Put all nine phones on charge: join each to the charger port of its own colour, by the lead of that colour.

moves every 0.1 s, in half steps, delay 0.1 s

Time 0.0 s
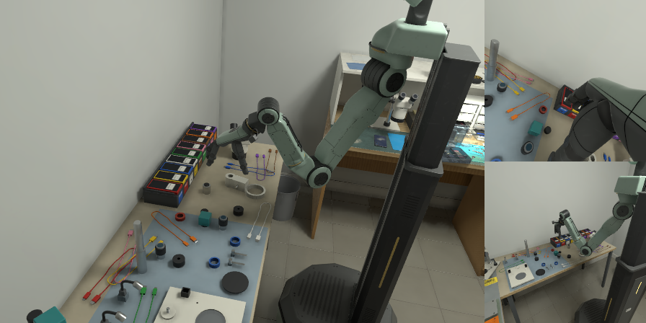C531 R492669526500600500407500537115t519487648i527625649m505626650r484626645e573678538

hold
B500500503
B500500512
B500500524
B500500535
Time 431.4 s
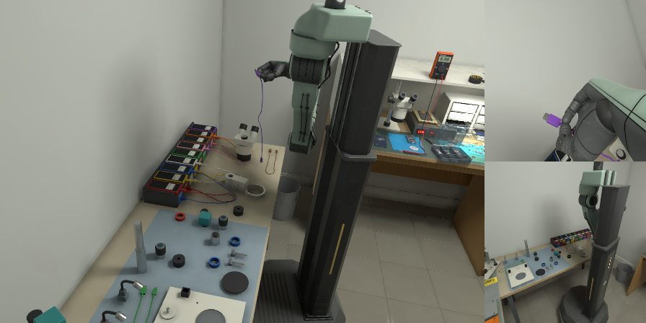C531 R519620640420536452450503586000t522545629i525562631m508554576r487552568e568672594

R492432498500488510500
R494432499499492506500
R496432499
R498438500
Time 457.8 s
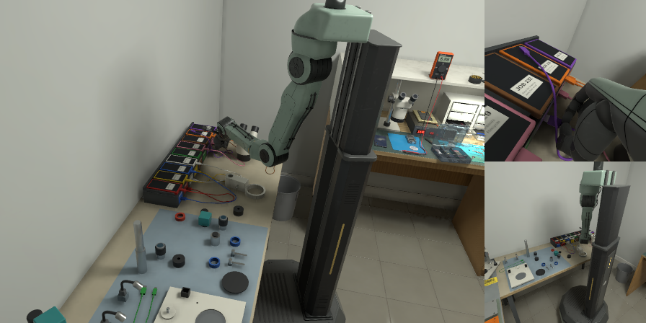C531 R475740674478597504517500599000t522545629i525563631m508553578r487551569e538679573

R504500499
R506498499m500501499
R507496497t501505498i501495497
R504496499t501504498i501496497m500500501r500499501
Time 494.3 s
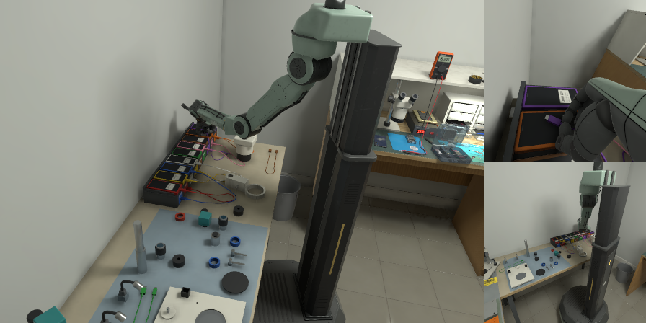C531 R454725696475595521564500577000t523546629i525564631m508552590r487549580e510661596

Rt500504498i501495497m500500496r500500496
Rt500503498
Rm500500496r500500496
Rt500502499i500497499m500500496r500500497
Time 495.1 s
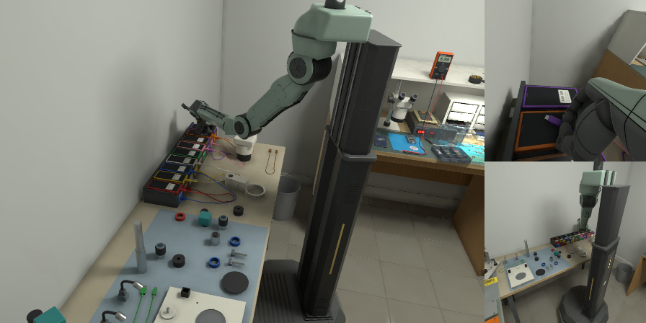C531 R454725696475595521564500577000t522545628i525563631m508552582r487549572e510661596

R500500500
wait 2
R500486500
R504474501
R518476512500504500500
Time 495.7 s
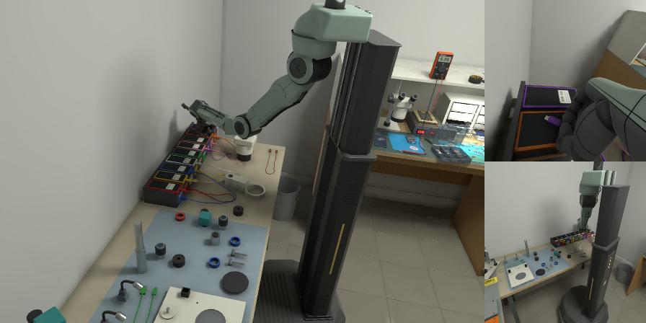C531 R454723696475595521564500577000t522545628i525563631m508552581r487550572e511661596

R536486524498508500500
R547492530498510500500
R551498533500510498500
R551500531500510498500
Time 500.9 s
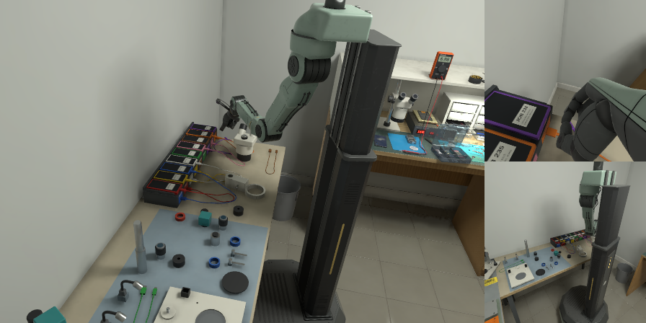C531 R481724710458591500529514595000t522547627i526564630m508553579r487550570e533668600

R509494498498526491500i498511501m500499509r500497508
R511498498500530492500m500498505r500499506
R513500498500532490500m500500502
R511502496498534489500
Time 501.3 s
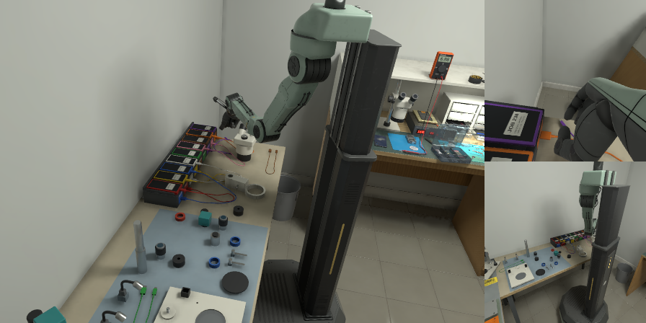C531 R484723710464593508550512586005t522539629i524574631m508552589r487548579e530667600

R511500498498534489500
R511500498500532488500
R513500498500532488500
R511500498498532489500
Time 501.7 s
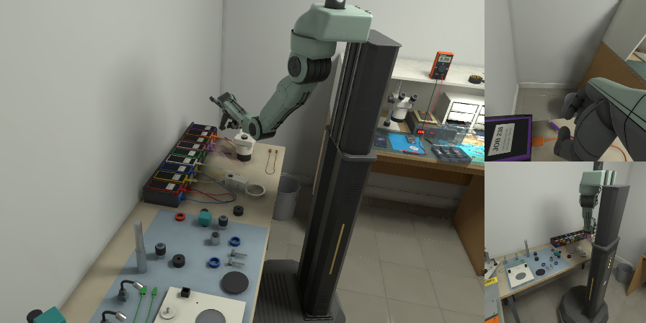C531 R487723710475596516571507570006t522538629i524575631m508552589r487548579e525664602

R511498498498532489500
R511500498500530490500
R511500498500528492500
R508500500499522494500
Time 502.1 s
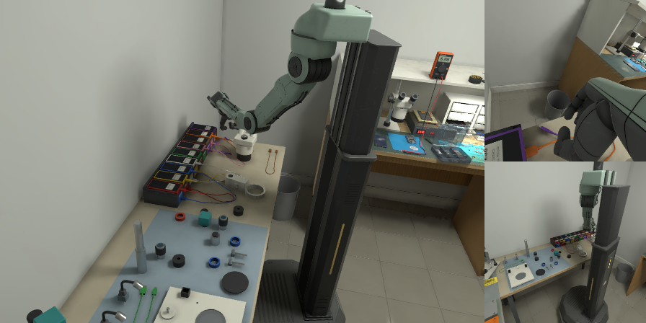C531 R490723709486597520586502551006t522538629i524575631m508552589r487548579e519659606

R504498501499514494500
hold
hold
R500500498
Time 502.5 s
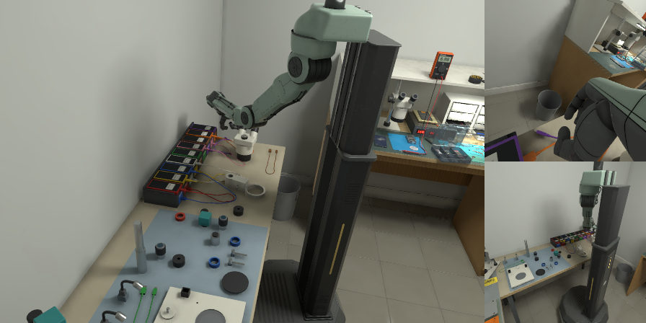C531 R491723709490597520589500546006t522538629i524575631m508552589r487548579e517656608

hold
R500502498
R502510488494502499500
R504520478491504496500
R506526473489504494500
R506530471489504494500
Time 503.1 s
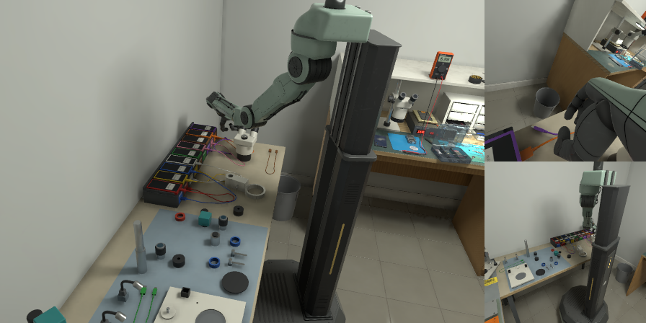C531 R491726706492598516590500544006t522538629i524575631m508552589r487548579e516655609

R504530478493504496500
R504532489494502499500
R503532496
R504530501500500500500
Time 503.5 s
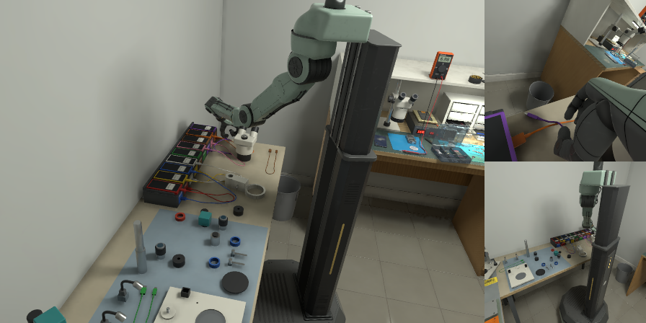C531 R493733702495599511591500542006t522538629i524575631m508552589r487548579e515653610

R504528499
R502524498
R500512500
Ri500499500
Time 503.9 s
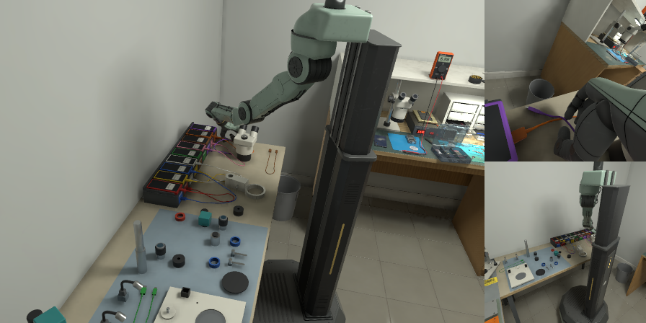C531 R493739702495599511591500542006t522538629i524575631m508552589r487548579e514651612

hold
hold
Rt500504500i500497500
Rt500505500i501495500
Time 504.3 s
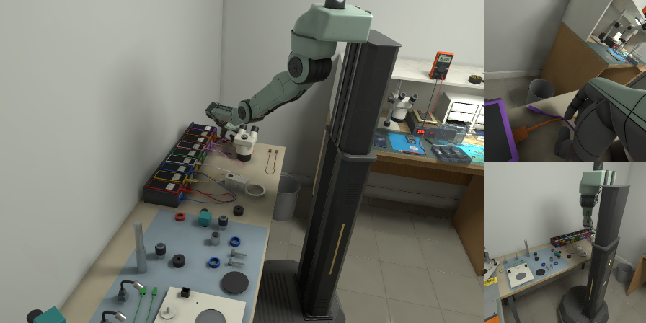C531 R493739702495599511591500542006t522538629i524574631m508552589r487548579e514651612

Ri501495500
Rt500503500i501495500
Rt500503500i500495500
Rt500503500i500495500
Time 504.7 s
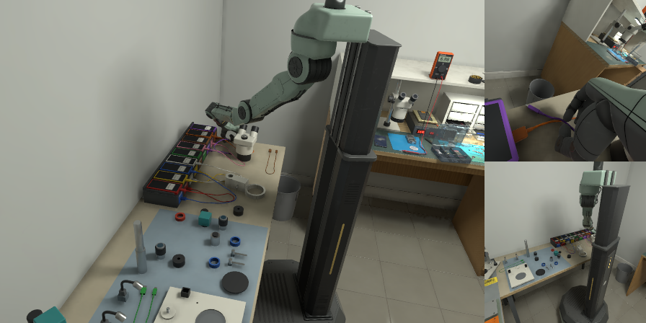C531 R493739702495599511591500542000t522543629i525569631m508552589r487548579e514651612

Rt500504499i500494499
Rt500504500i501494499
Rt500505499i501494498
Rt500500499i500498499
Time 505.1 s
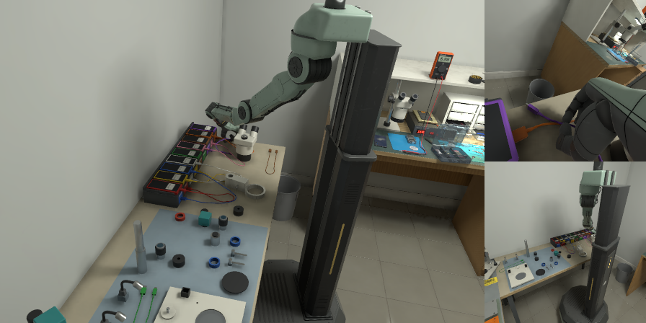C531 R493739702495599511591500542000t522546629i525564632m508552589r487548579e514651612

Rt501503498i501496497m500500499
Rt501505497i501494496m500500496r500500497
Rt501507497i502493496r500500496
Rm500500496
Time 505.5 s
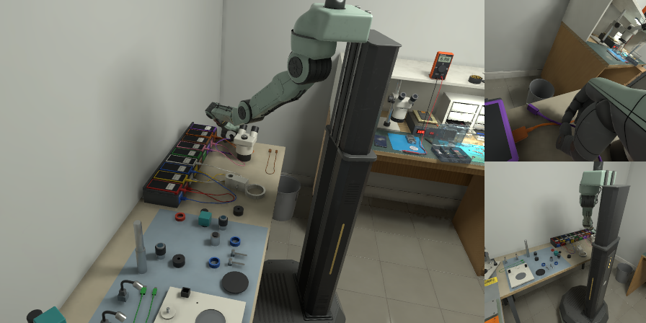C531 R493739702495599511591500542000t522546629i525563631m508553587r487548578e514651612

Rm500500496r500500497
Rm500500496r500500497
Rm500500496r500500497
Rm500500496r500501497
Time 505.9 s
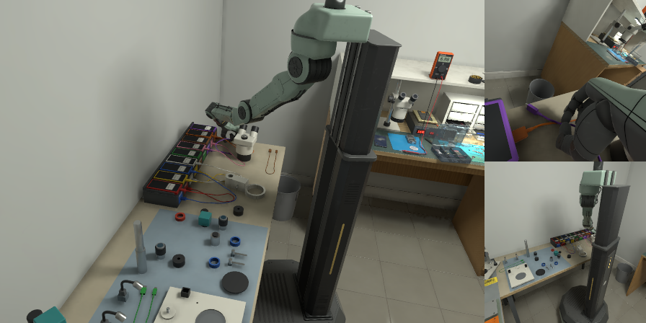C531 R493739702495599511591500542000t523546629i526563631m508553582r487548574e514651612

Rm500500496r500501497
Rm500500497r500501497
Rm500501497r500501497
R500492500
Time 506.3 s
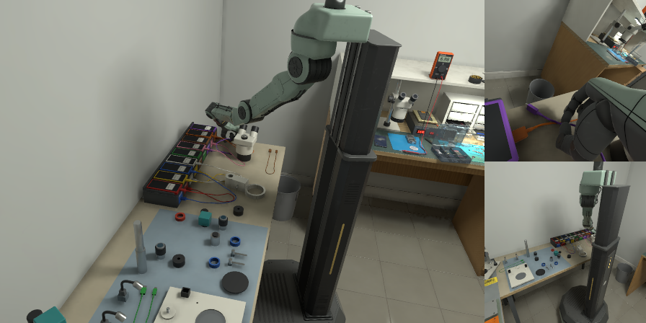C531 R493739702495599511591500542000t523546629i526563631m508553577r487550570e514651612

R498474502502500500500r500501498
R495458503r500502499
R493448503504500503500
R492444500505498503500
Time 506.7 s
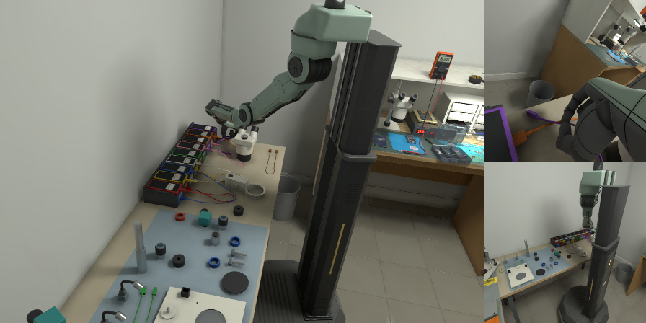C531 R492732703494599512591500542000t523546629i526563631m508554576r487552567e516655609

R486442497505494503500
R477440491507490504500
R469440483511484506500
R464444476513480507500
